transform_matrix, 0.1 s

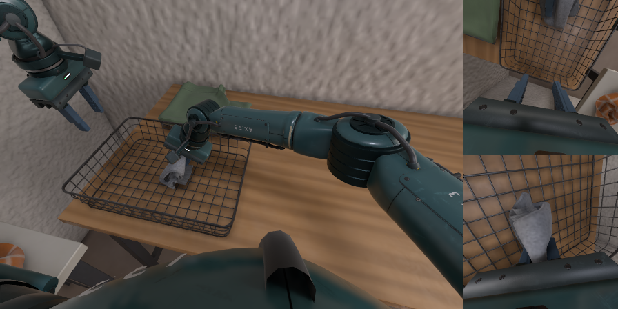R 453 244 841, 1 47 -88, 1 88 47, 18. L 413 407 1013, 15 1 -99, -99 -3 -15, 49. Base. Head 11 47. Camera 107 16 1291, 67 13 -73, 20 -98 0
right matrix: -1.000 0.011 0.011 0.453 0.015 0.881 0.474 0.244 -0.005 0.474 -0.881 0.841; gripper: 0.018
left matrix: 0.028 -0.988 0.150 0.413 -1.000 -0.027 0.007 0.407 -0.003 -0.150 -0.989 1.013; gripper: 0.049
base: 0.000 0.000 0.000
head: 0.199 0.821

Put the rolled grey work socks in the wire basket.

right matrix: -1.000 0.011 0.011 0.452 0.015 0.855 0.518 0.243 -0.004 0.518 -0.855 0.840; gripper: 0.016
